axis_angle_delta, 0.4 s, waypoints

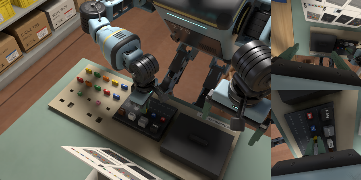R 502 39 65, 0 0 -100, 99 12 0, 12. L 555 332 285, 0 0 -100, 0 -100 0, 110. Camera 941 368 819, -49 -42 -76, -61 79 -3

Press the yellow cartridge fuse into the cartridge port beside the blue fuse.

right position: 0.0 -0.1 -0.3; gripper: 0.0
